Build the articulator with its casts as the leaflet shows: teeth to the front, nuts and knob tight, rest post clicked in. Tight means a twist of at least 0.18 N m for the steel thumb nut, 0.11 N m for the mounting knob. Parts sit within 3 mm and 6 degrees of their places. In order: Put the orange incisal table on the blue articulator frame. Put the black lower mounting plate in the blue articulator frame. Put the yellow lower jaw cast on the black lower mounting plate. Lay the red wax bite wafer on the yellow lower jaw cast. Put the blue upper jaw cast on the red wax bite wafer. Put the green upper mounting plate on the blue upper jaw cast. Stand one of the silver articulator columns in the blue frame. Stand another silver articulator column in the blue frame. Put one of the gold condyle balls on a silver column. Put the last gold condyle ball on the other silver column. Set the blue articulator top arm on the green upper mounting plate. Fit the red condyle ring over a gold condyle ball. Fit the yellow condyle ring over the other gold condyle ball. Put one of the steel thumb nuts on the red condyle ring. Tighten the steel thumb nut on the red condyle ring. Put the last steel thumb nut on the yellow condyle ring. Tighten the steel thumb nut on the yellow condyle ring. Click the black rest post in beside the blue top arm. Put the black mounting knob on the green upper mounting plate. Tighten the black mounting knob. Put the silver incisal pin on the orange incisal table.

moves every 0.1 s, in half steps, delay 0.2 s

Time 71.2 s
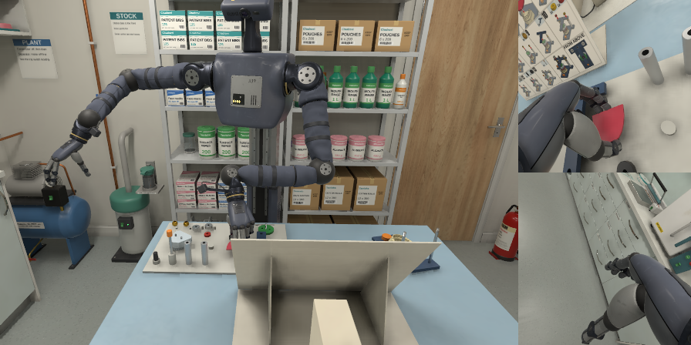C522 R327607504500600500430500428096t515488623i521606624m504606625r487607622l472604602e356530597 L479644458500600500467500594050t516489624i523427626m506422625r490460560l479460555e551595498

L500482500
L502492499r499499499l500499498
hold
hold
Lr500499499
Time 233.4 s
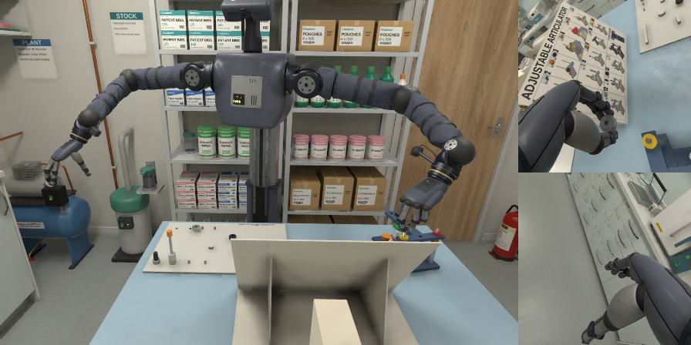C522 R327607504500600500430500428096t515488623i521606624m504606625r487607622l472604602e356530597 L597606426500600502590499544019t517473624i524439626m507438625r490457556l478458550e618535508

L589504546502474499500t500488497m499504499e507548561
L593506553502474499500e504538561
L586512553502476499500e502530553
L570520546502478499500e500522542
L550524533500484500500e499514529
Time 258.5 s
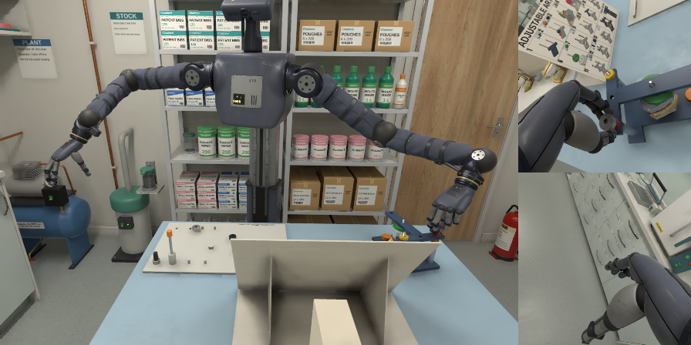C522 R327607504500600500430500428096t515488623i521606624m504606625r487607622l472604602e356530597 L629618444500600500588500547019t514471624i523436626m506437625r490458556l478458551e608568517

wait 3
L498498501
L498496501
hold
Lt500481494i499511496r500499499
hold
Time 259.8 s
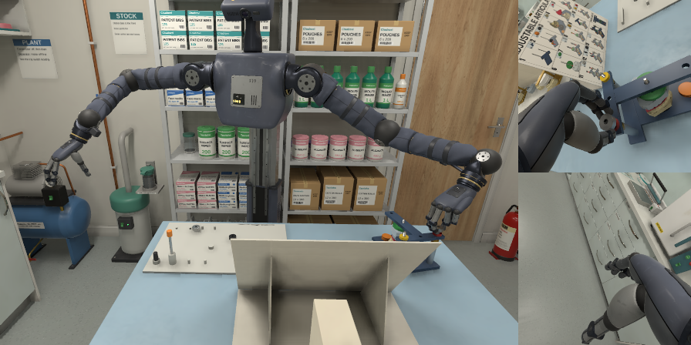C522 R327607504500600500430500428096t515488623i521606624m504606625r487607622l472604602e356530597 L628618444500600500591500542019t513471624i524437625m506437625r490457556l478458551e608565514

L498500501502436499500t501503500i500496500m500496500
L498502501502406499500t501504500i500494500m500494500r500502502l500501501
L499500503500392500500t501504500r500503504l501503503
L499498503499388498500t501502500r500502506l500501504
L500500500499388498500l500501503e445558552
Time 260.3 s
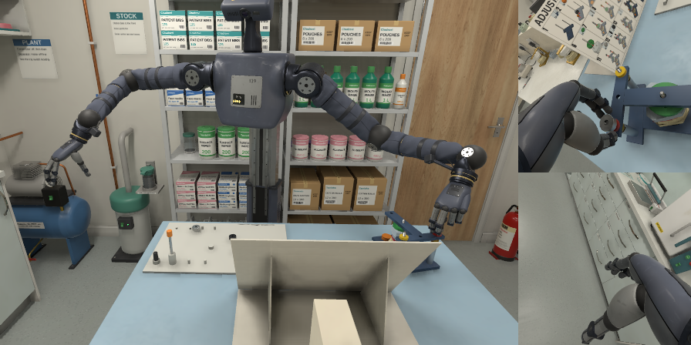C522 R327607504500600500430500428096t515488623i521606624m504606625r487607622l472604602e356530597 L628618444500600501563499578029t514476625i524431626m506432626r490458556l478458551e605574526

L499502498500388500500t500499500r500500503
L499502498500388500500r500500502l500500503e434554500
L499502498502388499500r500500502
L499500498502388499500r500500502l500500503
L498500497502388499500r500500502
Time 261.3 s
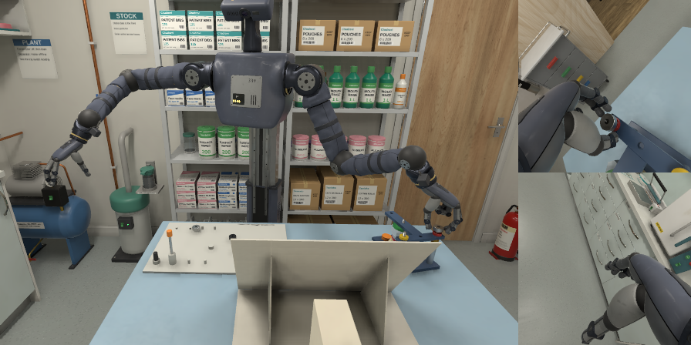C522 R327607504500600500430500428096t515488623i521606624m504606625r487607622l472604602e356530597 L628618444499600499404499530033t515477625i524429626m506429626r490460566l478460559e574597519

L497500499504444500500
L499500498502472499500
hold
hold
L498500501501500502500
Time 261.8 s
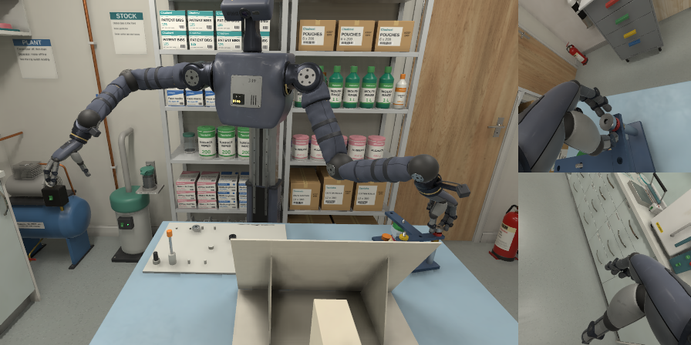C522 R327607504500600500430500428096t515488623i521606624m504606625r487607622l472604602e356530597 L628618444500600500410500456033t515477625i524429626m506429626r490460566l479461560e568592501

hold
L500500500t500495500i500505500m500505500
Lt500488500i500513500m500512500
L503500501500502500500t500495500i500505500m500504500
Lt501493498i499503499m500503498r500500499l500500499
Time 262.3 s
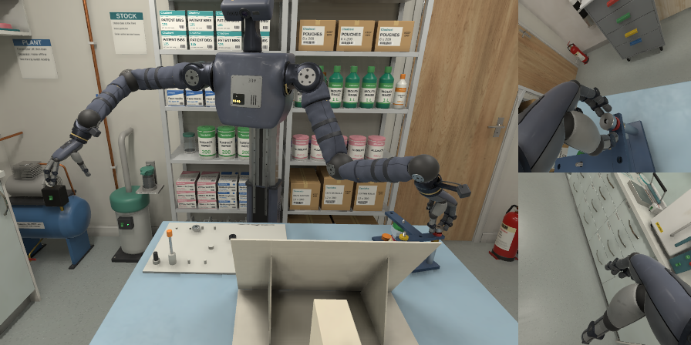C522 R327607504500600500430500428096t515488623i521606624m504606625r487607622l472604602e356530597 L628618444500600500410500456033t515477625i524429626m506429626r490460566l479461560e568592500

L500500500500502500500t502486496i499504498m499504497r500500497l500500497
L500500500500502500500t502480493i499508497m499508496
L503500501500504500500m500507497r500500497l501500497
L503498501500504500500t502481494i498509497m500508497r500500497
L503498501500506500500r500500497l501499498
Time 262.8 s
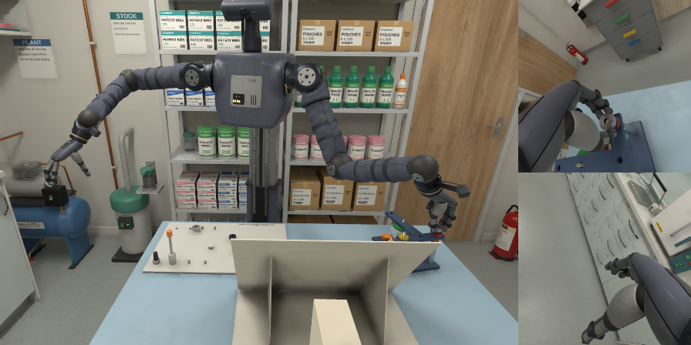C522 R327607504500600500430500428096t515488623i521606624m504606625r487607622l472604602e356530597 L628618444500600500410500457020t515471624i524435625m506436625r490460564l479460558e568593501

L503498501500516500500r500500497l500500498
L501498502499530498500l500500498e513512532
L503498501499562498500m500507498r500499497l500500498
L503498501500592500500
L503498501498608501500e541510602
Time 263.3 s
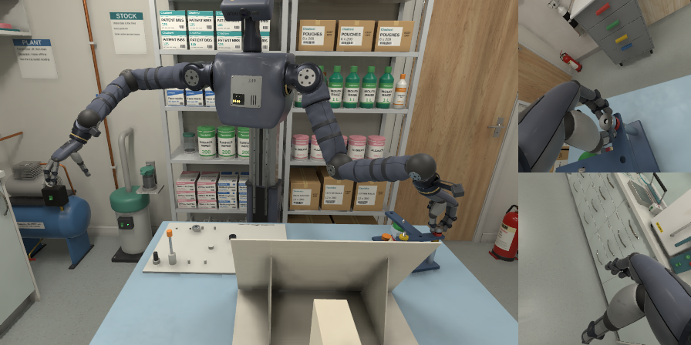C522 R327607504500600500430500428096t515488623i521606624m504606625r487607622l472604602e356530597 L628618444499600501406500466019t515470624i523435625m506437624r490460560l479460554e569594505

L503500501498612501500r499499499l500499499
L502498499498612501500
L502498499498612501500
L500498500498612501500r500499499l500499499
L500498500498612501500
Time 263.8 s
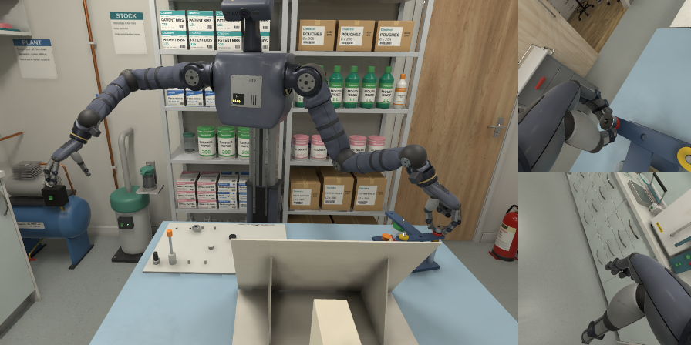C522 R327607504500600500430500428096t515488623i521606624m504606625r487607622l472604602e356530597 L628618444500600501419499558019t516470624i523435625m506437625r490459557l478459552e580595528

L500498500498612501500
L500498500497612502500e563444492
L499498498498612504500
L497498499499612503500
L497498499499610503500t500482494r500499500
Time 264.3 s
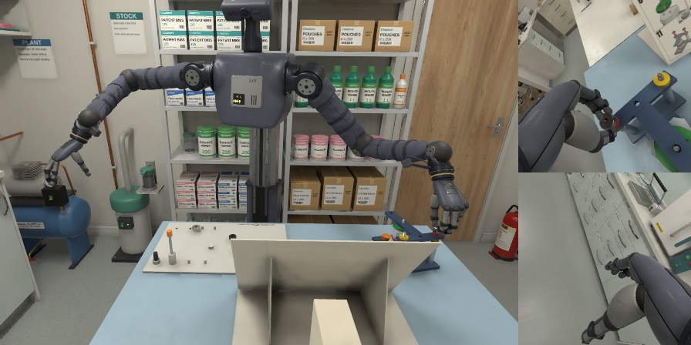C522 R327607504500600500430500428096t515488623i521606624m504606625r487607622l472604602e356530597 L629618444501600502497498600019t516470624i523435625m506437625r490458556l478458551e599582537

L497498499498606501500
L497496499498584501500
L498496501498556501500
L498496501500528500500
hold
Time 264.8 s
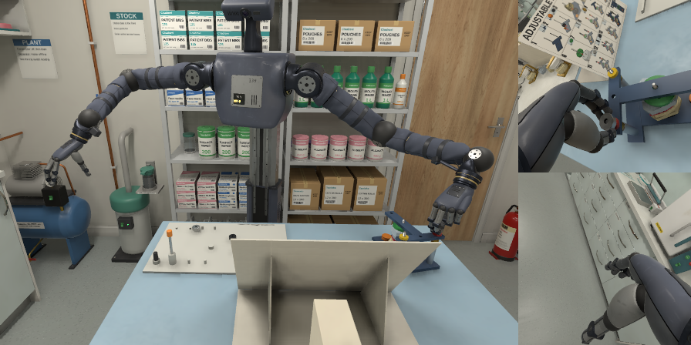C522 R327607504500600500430500428096t515488623i521606624m504606625r487607622l472604602e356530597 L629618444500600501582499558019t515470624i523435625m506437625r490457556l478458551e609567518

hold
hold
L498498501500496500500t500486496i500507498m500505498
L498498501500490500500t500495499i500502500m500502500
L497498502500480500500t500501500i500499500m500499500
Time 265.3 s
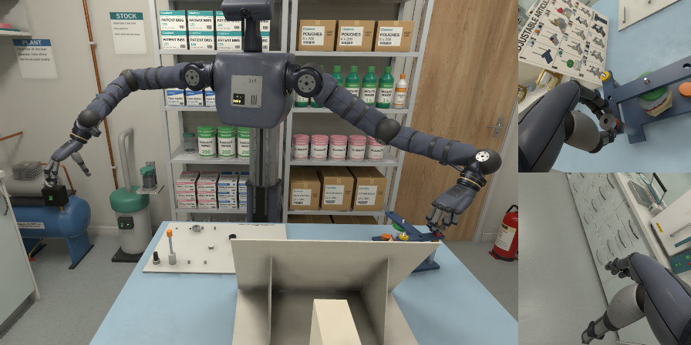C522 R327607504500600500430500428096t515488623i521606624m504606625r487607622l472604602e356530597 L629618444500600501591500542019t515470624i523435625m506437625r490457556l478458551e609564515

L497500502500468500500t500502500i499498500m500498500
L498500501500438500500t501502500i499496500m500497500
L500500500500406500500t501503500i500495500m500496500
L499500503500392500500t501504500m500495500r500502503l500502504
L499498503500390500500t501503500r500503504l500501503e456558574
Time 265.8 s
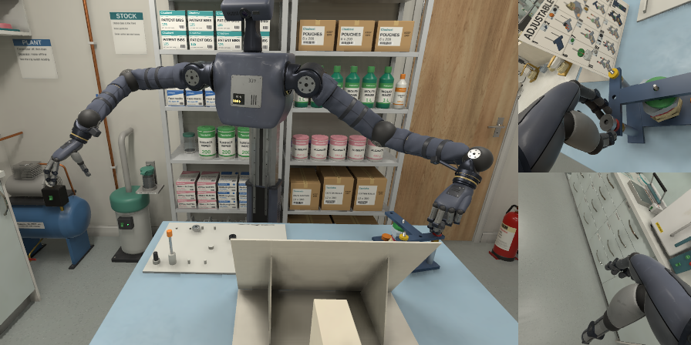C522 R327607504500600500430500428096t515488623i521606624m504606625r487607622l472604602e356530597 L628618444500600501581500559024t514474625i523434625m506435625r490457556l478458551e608569523

L500500500499390498500r500502506l501502505
L501500497501390497500l501500503e446554530
L499500498502390499500l500500503
L499500498500388500500r500500502l500500502
L499502498501388497500r500500502
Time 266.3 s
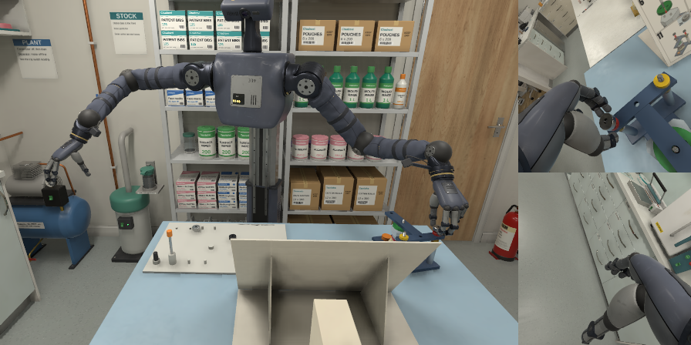C522 R327607504500600500430500428096t515488623i521606624m504606625r487607622l472604602e356530597 L628618444500600501486499599033t515477625i523429625m506429625r490460562l479460556e597584539

L499502498501390497500r500500502l500500501
L499500498502390499500r500500502l500500501
L499500498502390499500
L499500498504390500500
L499500498504394500500l501501501
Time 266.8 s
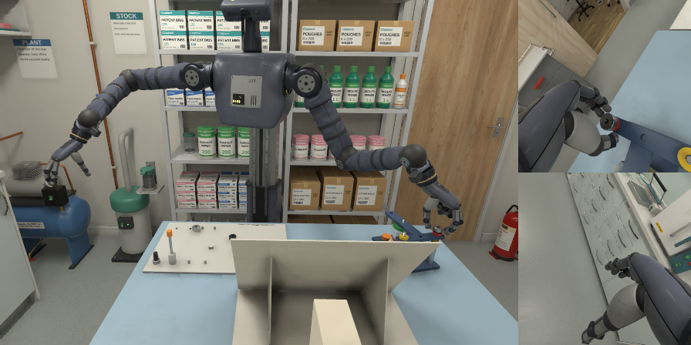C522 R327607504500600500430500428096t515488623i521606624m504606625r487607622l472604602e356530597 L628618444499600499413500549033t515477625i523429625m506429625r490460565l478460558e580595527

L499500498504418500500
L499500498503446498500
L500500500502472499500
hold
hold
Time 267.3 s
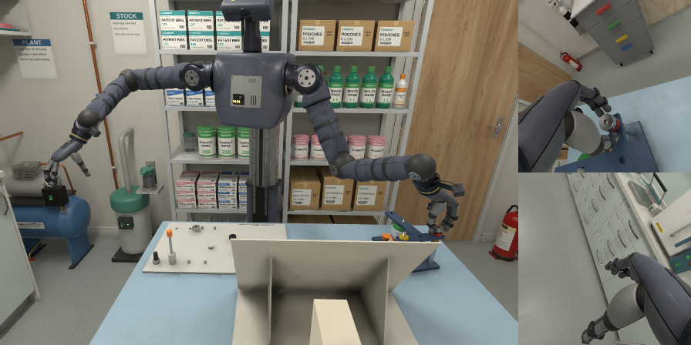C522 R327607504500600500430500428096t515488623i521606624m504606625r487607622l472604602e356530597 L628618444500600500408500462033t515477625i523429625m506429625r490460566l479461560e571593504

hold
L500500500
hold
hold
L501502502
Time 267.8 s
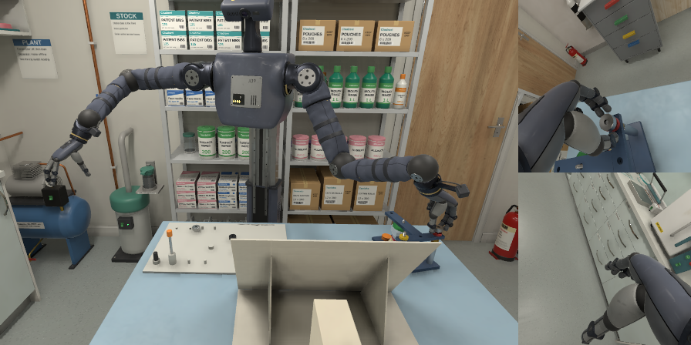C522 R327607504500600500430500428096t515488623i521606624m504606625r487607622l472604602e356530597 L628618444500600500409500458033t515477625i523429625m506429625r490460566l479461560e571592503

hold
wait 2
Lt500491500i501507500m500509500
L499498498t500487500i501511500m500512500
L499498498500502500500t500491500i500508500m500507500
Lt500496498i499499499m500500498l500500499
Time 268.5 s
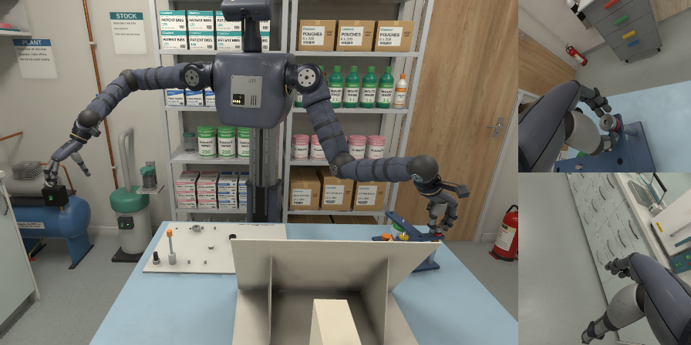C522 R327607504500600500430500428096t515488623i521606624m504606625r487607622l472604602e356530597 L628618444500600500409500458029t515476625i524431625m506432626r490460566l479461560e571593503

L502500499500504500500t501489496i498502498m500503497r500500497l500500498
Lt501488495i499503498m500504497l501500497
L501498502500504500500t501489497r500500497
L501498502500506500500t502488496i500505499m500505498r500500497l501499497
L503498501500514500500t501487496r500500497
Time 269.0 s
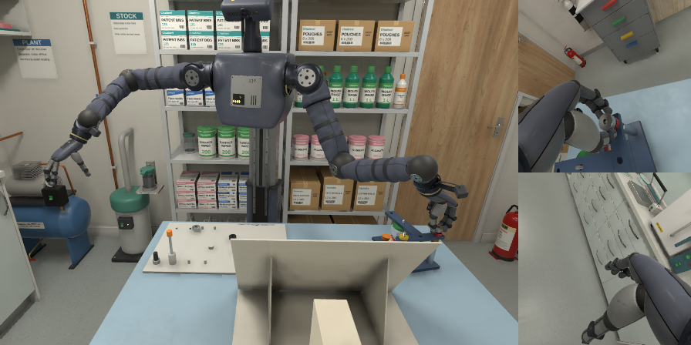C522 R327607504500600500430500428096t515488623i521606624m504606625r487607622l472604602e356530597 L628618444500600500408500460020t515471624i523435625m506436625r490460564l479461558e571593503

L502498499500530500500t501489497i499504499m500504498r500500497l500500498
L503498501500562500500t501487496i499505498m500505498r500500497l500500498e522514564
L503498501498592501500t501485496l500500498
L503498501498606501500t501484495i499506498m500506498r500499498l500499498
L503498501497610499500e551494600
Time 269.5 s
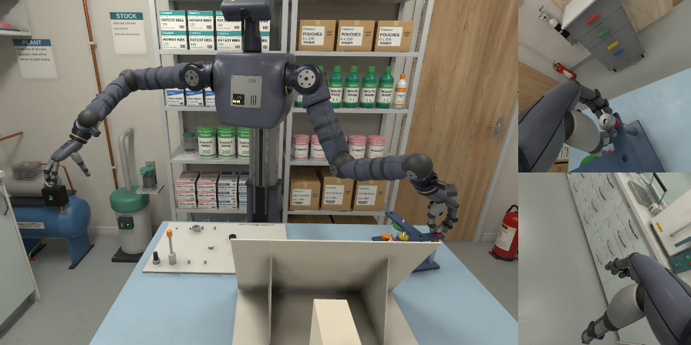C522 R327607504500600500430500428096t515488623i521606624m504606625r487607622l472604602e356530597 L628618444500600501403500476020t515471624i523435625m506436624r490460560l479460554e573595510

L502498499497610499500t501483495i499508499m500507498r500499498l500499499
L502498499498610501500
L502498499498610501500
L502498499498610501500r499498499l500499499
L500498500498610501500
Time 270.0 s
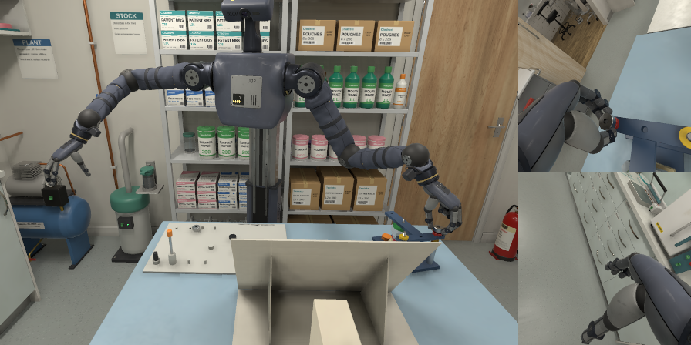C522 R327607504500600500430500428096t515488623i521606624m504606625r487607622l472604602e356530597 L628618444500600501432499574019t516470624i523435625m506437625r490459557l479459552e587592534

L500498500498610501500e559444490
L500498500499610503500
L499498498499610503500
L499498498499610503500
L497498499498606501500
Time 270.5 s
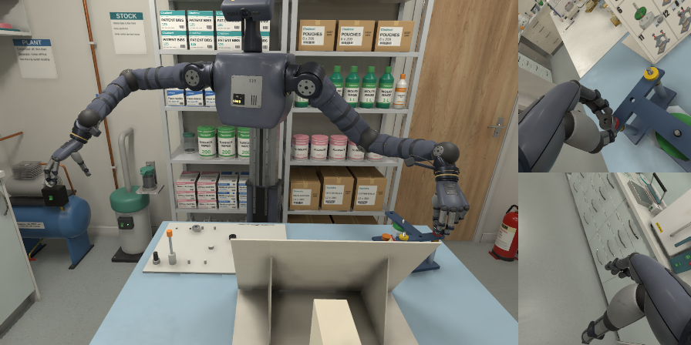C522 R327607504500600500430500428096t515488623i521606624m504606625r487607622l472604602e356530597 L629618444501600501516499599019t516470624i523435625m506437625r490457556l478458551e603577536

L500496500498582501500
L500496500500554500500
L498496501500528500500t499486496i500506498m500505498
Lt498489497i500505498m500504499
Lt499487496m500504498
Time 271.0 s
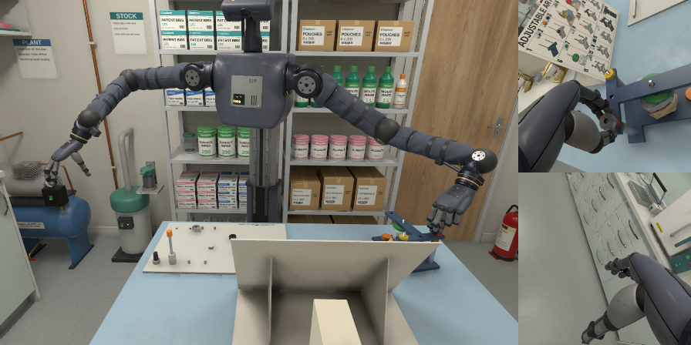C522 R327607504500600500430500428096t515488623i521606624m504606625r487607622l472604602e356530597 L629618444499600500586500551019t516470624i523435625m506437625r490457556l478458551e610564517

Lt500488497i499504499
hold
Lt500489497
L497496499
L497494499
hold
Lt501487496i499506498
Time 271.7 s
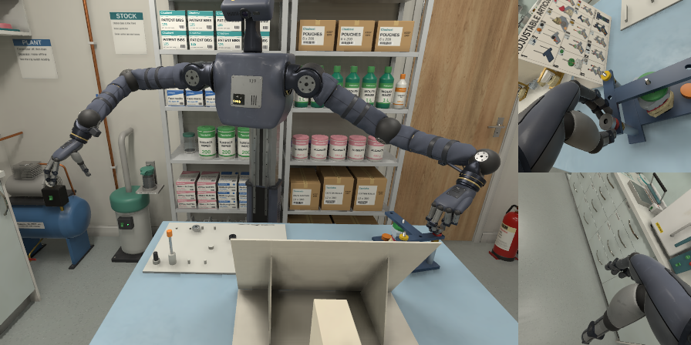C522 R327607504500600500430500428096t515488623i521606624m504606625r487607622l472604602e356530597 L629618444500600500590500544020t515471624i524435625m506436625r490457556l478458551e610564516

Lt501485496i499507498m499506498
Lt501483495m499507498
L497494499499498498500t500491498i500504499m500503499
L497496499499494498500t500501500i500499500m501500500
L496496500500486500500t500501500i500498500m501498500
L497498502500476500500t500502500i500497500m500496500
L498502501502454499500t501502500i500496500m500495500
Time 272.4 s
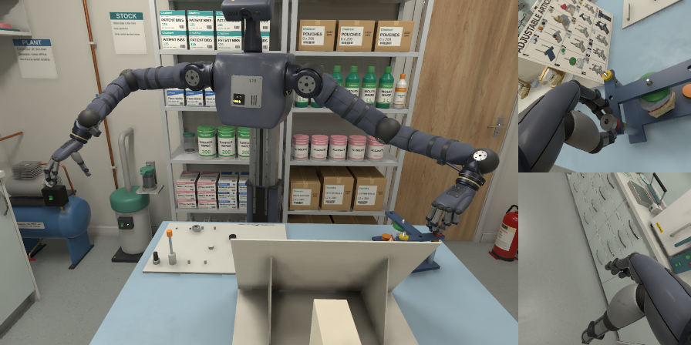C522 R327607504500600500430500428096t515488623i521606624m504606625r487607622l472604602e356530597 L629618444500600500589500546021t514472624i524435625m506436625r490457556l478458551e610564517

L499502503502422499500t501503499i500496500m500495500r500501502l500501501
L499502503500400500500t502503499r500503503l501503503
L500500504500392500500t501502500m500498500r500502506l500501504
L501498502500392500500t500501500r500501504l500501503e459550563
L499500498499392498500r500500503l500499504
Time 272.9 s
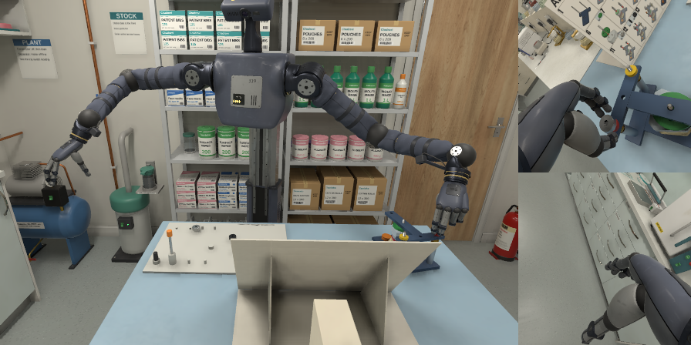C522 R327607504500600500430500428096t515488623i521606624m504606625r487607622l472604602e356530597 L628618444500600501552499585032t515477624i524430625m506430625r490459558l478460552e607573531

L498502497499390498500t500499500r500500502l501501504
L499502498499390498500r500500502l501501504e441556491
L499500498500392500500r500500502
L499500498500392500500r500500502
L499502498502392499500r500500502
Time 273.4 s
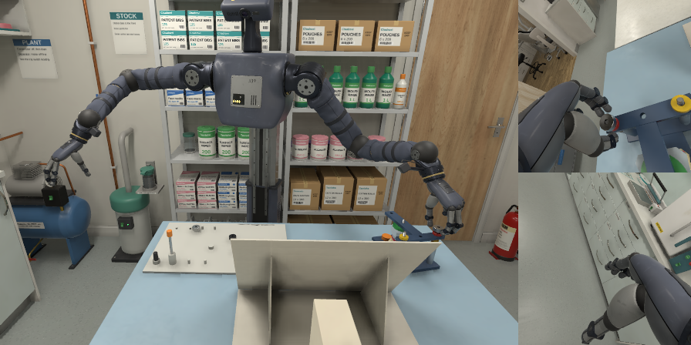C522 R327607504500600500430500428096t515488623i521606624m504606625r487607622l472604602e356530597 L628618444500600500448500585033t515477624i524430625m506429625r490460564l479461559e595586540

L499502498502392499500
L499502498503390498500
L499502498504390500500
L497500499503406501500
L497500499503432501500e483482430
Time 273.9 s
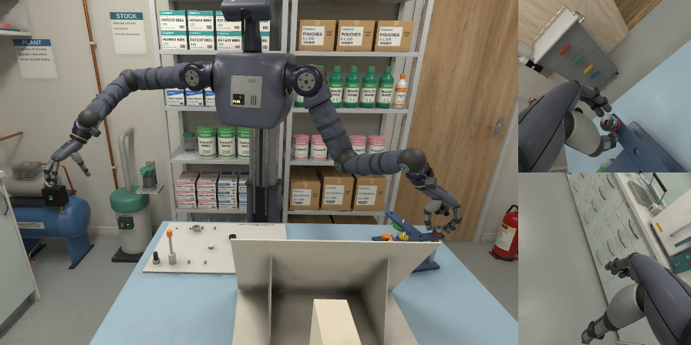C522 R327607504500600500430500428096t515488623i521606624m504606625r487607622l472604602e356530597 L628618444500600499400500503033t515477624i524430625m506429625r490460566l479461560e579595521

L497500499503460501500
L500500500503482501500
hold
hold
hold
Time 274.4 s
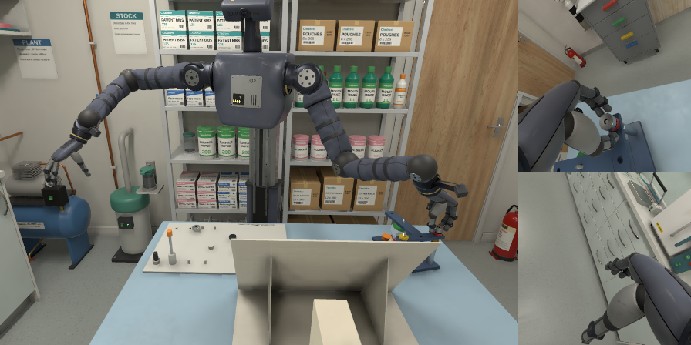C522 R327607504500600500430500428096t515488623i521606624m504606625r487607622l472604602e356530597 L628618444500600500409500459033t515477624i524430625m506429625r490460566l479461560e574592505

hold
hold
L501502502
L503502501
hold
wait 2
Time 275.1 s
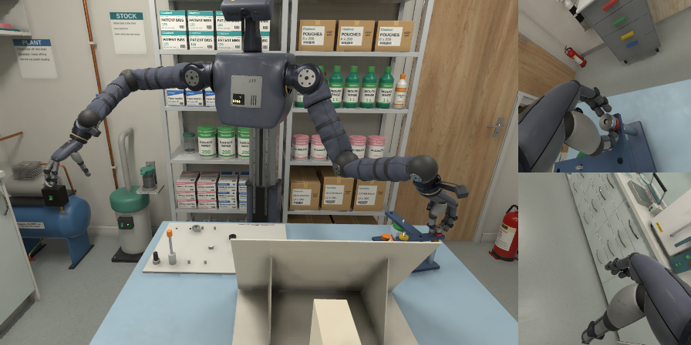C522 R327607504500600500430500428096t515488623i521606624m504606625r487607622l472604602e356530597 L628618444500600500409500460033t515477624i524430625m506429625r490460566l479461560e574592505

L498500501499502498500t500492500i500507500m500508500
L499500503t500489500i500511500m500512500
L501500502500502500500t500492500i500508500m500508500
L500500500500502500500t500496499i499500500m500500499l500500499
L500500500500502500500t501488496i499502498m499502497r500500497l500500498
L500500500500504500500t502482494i499506497m499506496l501500497
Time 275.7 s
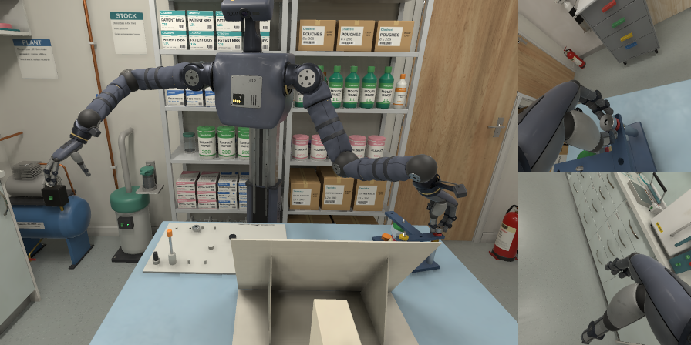C522 R327607504500600500430500428096t515488623i521606624m504606625r487607622l472604602e356530597 L628618444500600500408500461021t515472625i524436626m507437626r490460566l479461560e574592505

L500500500500504500500r500500497
L501498502500506500500t501483495i499510498m500508498r500500497l501499497
L503498501500514500500r500500497
L503498501500530500500r500500497l500500498
L501498502500562500500r500499497l500500498
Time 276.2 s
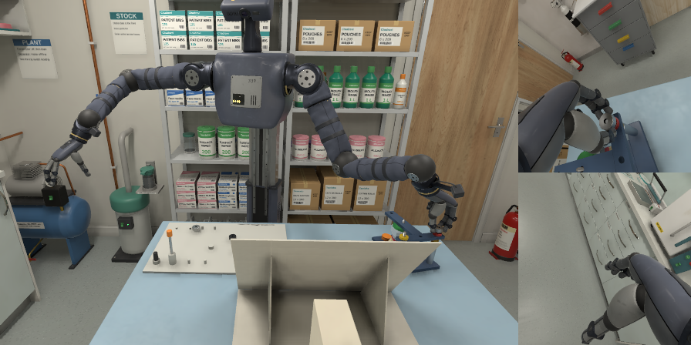C522 R327607504500600500430500428096t515488623i521606624m504606625r487607622l472604602e356530597 L628618444500600500406500465019t515470624i524435625m506437625r490460561l479460555e574593506

L501500502500590500500
L501500502500604500500i498508497r500499498l500499498e545500601
L503500501498608501500
L502500499498608501500
L500498500498606501500m500506497r500499499l500499499
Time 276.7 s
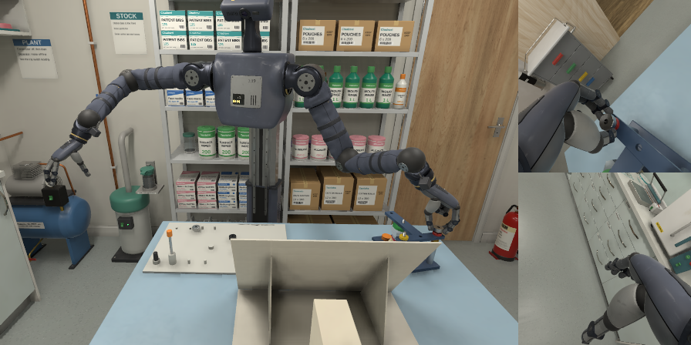C522 R327607504500600500430500428096t515488623i521606624m504606625r487607622l472604602e356530597 L628618444501600501406500534019t515470624i524436625m506437625r490459558l478460552e580594523

L500498500500606500500
L500500500500608500500
L500498500498608501500r499499499
L500498500499608503500
L500498500499608503500e545450463
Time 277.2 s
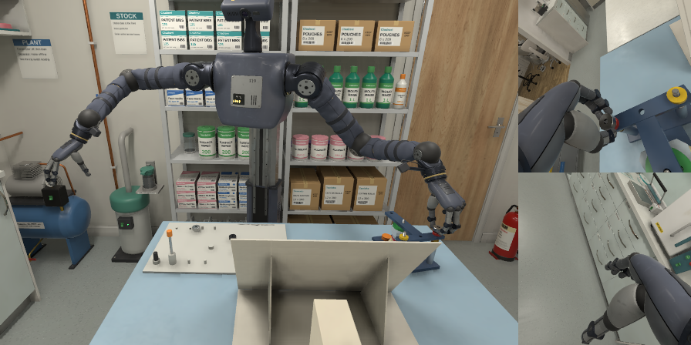C522 R327607504500600500430500428096t515488623i521606624m504606625r487607622l472604602e356530597 L628618444501600501476499597019t515470624i524435625m506437625r490458557l478459551e597584541

L500498500498608501500
L499498498498606501500
L499498498500602500500
L500496500500582500500
L500496500500556500500
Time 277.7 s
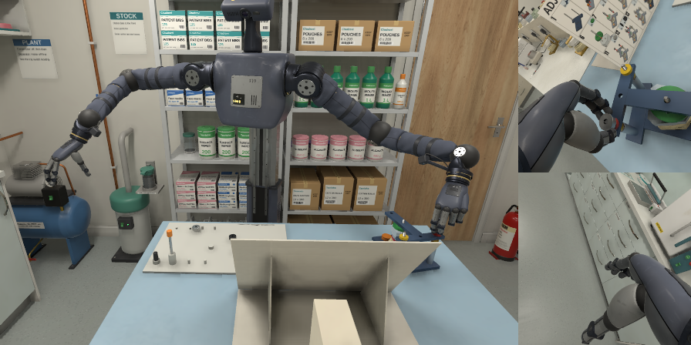C522 R327607504500600500430500428096t515488623i521606624m504606625r487607622l472604602e356530597 L628618444501600500567499574019t515470624i524435625m506437625r490458556l478459551e609570530

L498496501500528500500
L498496501
hold
hold
hold
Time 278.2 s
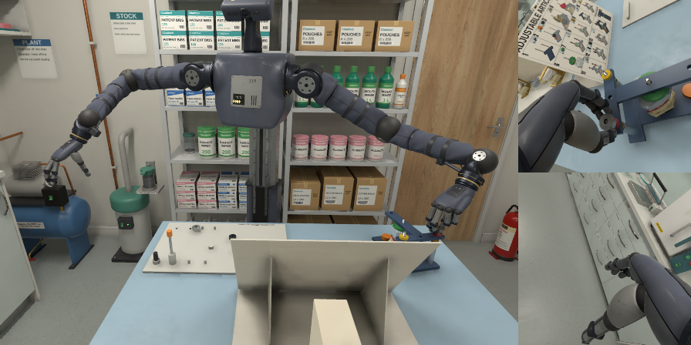C522 R327607504500600500430500428096t515488623i521606624m504606625r487607622l472604602e356530597 L629618444501600500589500546019t515470624i524435625m506437625r490458556l478459551e611563518

hold
L498496501
L497494502t500483494m500506498r500499500
hold
hold
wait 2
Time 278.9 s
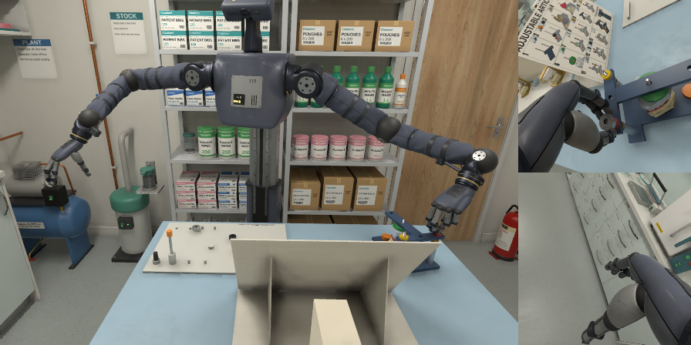C522 R327607504500600500430500428096t515488623i521606624m504606625r487607622l472604602e356530597 L629618444501600500588499547019t515470624i524435625m506436625r490457556l478459551e611563518

L496496500500496500500t500487496i499507498m500505498
L496496500500492500500t500496499i500502499m500502499
L497496502500482500500t500501500i500499500m500499500
L498496501500466500500t501501500i500497500m500497500
L498498501500438500500t501502500i500496500m500496500
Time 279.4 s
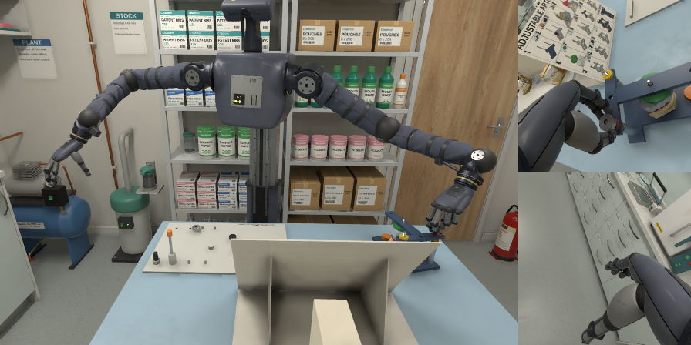C522 R327607504500600500430500428096t515488623i521606624m504606625r487607622l472604602e356530597 L628618444501600500587500549020t514471624i524436625m506436625r490457556l478459551e611564519

L498500501500410500500t501503500i500495500m500495500
L499502503500396500500t501503499m500496500r500502503l500501501
L501500502500394500500t501503500r500501503l501502505
L500500500499394498500t501501500r500502507l500501504
L500500500497394499500m500499500r500501505e457546533
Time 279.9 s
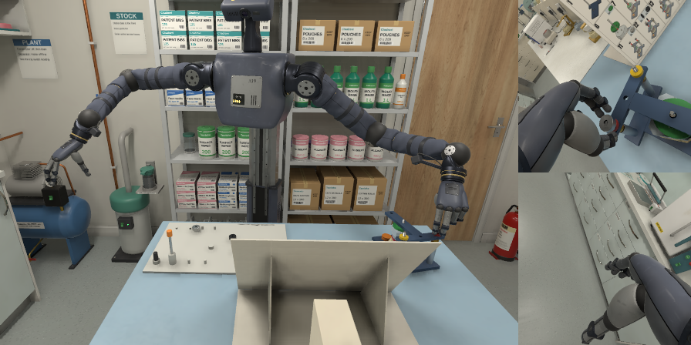C522 R327607504500600500430500428096t515488623i521606624m504606625r487607622l472604602e356530597 L628618444500600501533499594031t514477624i524430625m506430625r490458558l478459552e607572535

L497502499498396501500r500500503l500500502
L499502498500394500500r500500502
L499502498502394499500r500500502l501500502
L499502498502394499500
L499502498502394499500r500500502l500500502
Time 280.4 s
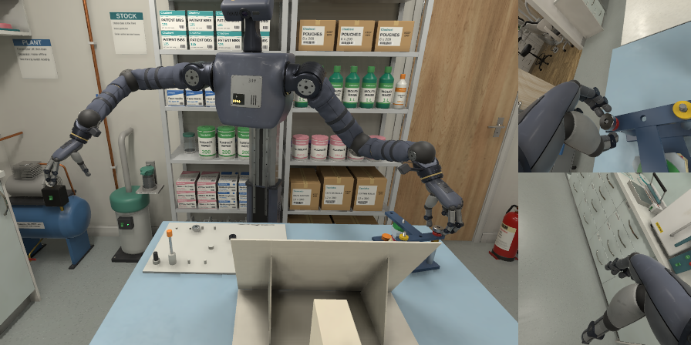C522 R327607504500600500430500428096t515488623i521606624m504606625r487607622l472604602e356530597 L628618444500600500441500581033t515477624i524429625m506429625r490459564l478460557e596584541

L499500498502394499500
L500500500502394499500l500500501
L500502500502398499500l501501501
L497502499503418501500
L497500499503446501500
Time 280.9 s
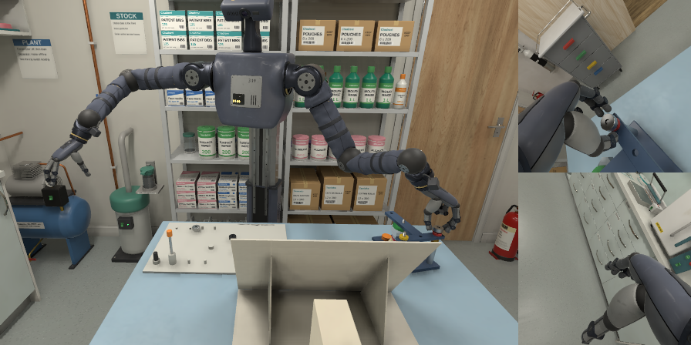C522 R327607504500600500430500428096t515488623i521606624m504606625r487607622l472604602e356530597 L628618444500600499400500507033t515477624i524429625m506429625r490459566l478460559e582593521

L498500501503472501500
hold
hold
hold
hold
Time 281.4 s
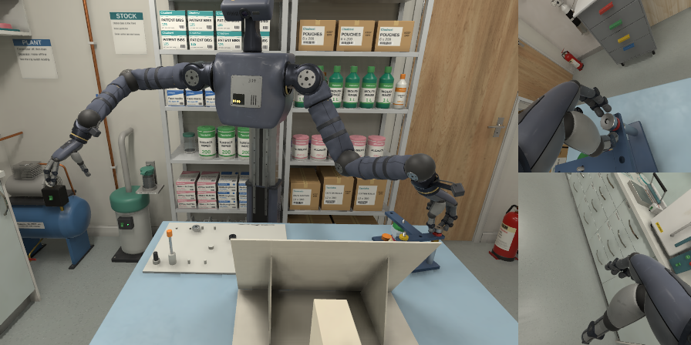C522 R327607504500600500430500428096t515488623i521606624m504606625r487607622l472604602e356530597 L628618444501600499407500463033t515477624i524429625m506429625r490459567l479461560e576592508

hold
L502502499
L502504499
hold
hold
L500500500
